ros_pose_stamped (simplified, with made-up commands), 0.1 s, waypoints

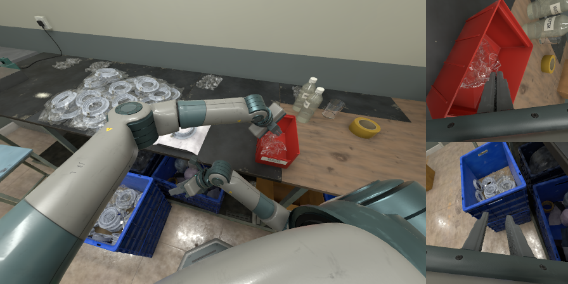R 433 22 867, 33 64 -69, 53 -73 -43, 36. L 450 -464 1025, 7 -69 -72, 7 -72 69, 2. Camera 126 -31 1504, 60 -23 -77, -37 -93 0
right_pose: {position: {x: 0.4328, y: 0.0223, z: 0.8674}, orientation: {x: -0.894, y: -0.211, z: -0.257, w: 0.300}}
right_gripper: {position: 0.0363}
left_pose: {position: {x: 0.4499, y: -0.4638, z: 1.0246}, orientation: {x: 0.927, y: 0.044, z: 0.018, w: 0.372}}
left_gripper: {position: 0.0016}

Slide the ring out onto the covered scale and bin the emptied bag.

right_pose: {position: {x: 0.4326, y: 0.0223, z: 0.8670}, orientation: {x: -0.894, y: -0.212, z: -0.257, w: 0.299}}
left_pose: {position: {x: 0.4483, y: -0.4649, z: 1.0176}, orientation: {x: 0.929, y: 0.049, z: 0.021, w: 0.366}}
left_gripper: {position: 0.0000}
